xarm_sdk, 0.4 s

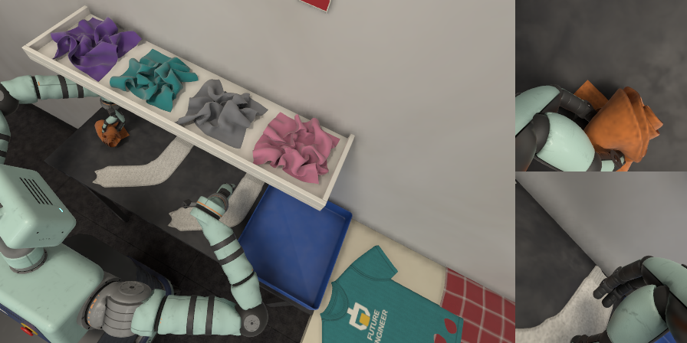R 524 -280 902, 8 0 -100, 100 0 8, 43, tips 13 12 104, 18 67 105, 3 68 105. L 556 248 850, -73 30 -61, -56 24 79, 16, tips 14 -25 104, 18 -53 105, 4 -54 105. Base. Camera 230 -444 1776, 45 12 -89, 46 -88 12
right.set_servo_cartesian([524.1, -280.0, 901.5, 175.2, -0.2, 89.9])
right.set_gripper_position(452)
right.move_thumb(13.0, 11.9, 104.1)
right.move_index(17.8, 67.2, 105.3)
right.move_middle(3.5, 67.5, 104.9)
left.set_servo_cartesian([556.1, 248.3, 850.2, 127.5, -0.4, -112.5])
left.set_gripper_position(168)
left.move_thumb(13.5, -25.0, 104.0)
left.move_index(17.6, -53.1, 104.7)
left.move_middle(3.9, -53.9, 104.7)
base.move(0.0, 0.0, 0.0)

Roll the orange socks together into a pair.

right.set_servo_cartesian([524.1, -279.9, 901.4, 175.2, -0.2, 90.0])
right.set_gripper_position(453)
right.move_thumb(13.1, 11.7, 104.1)
right.move_index(17.7, 67.5, 105.1)
left.set_servo_cartesian([563.5, 244.2, 842.0, 124.2, -0.1, -111.6])
left.set_gripper_position(14)
left.move_thumb(13.5, -28.6, 103.0)
left.move_index(17.6, -50.9, 104.2)
left.move_middle(4.0, -52.7, 104.3)
base.move(0.0, 0.1, 0.0)
